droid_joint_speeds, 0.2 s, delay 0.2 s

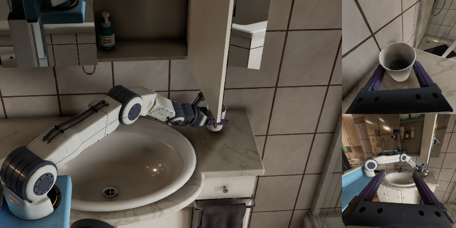R joints 18 29 104 63 111 49, 621 -81 443, -27 96 -7, 96 26 -14, 80. L joints 46 83 53 142 19 30, 850 698 65, 73 46 -50, 54 -84 0, 64. Torso joints 814. Camera 527 -708 1323, 8 75 -66, 100 -9 2

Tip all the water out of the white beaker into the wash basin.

[0.00, 0.00, 0.00, 0.00, 0.00, 0.00, 0.00, 0.06, -0.19, 0.44, 0.13, 0.25, -0.24, 0.28, 0.000]
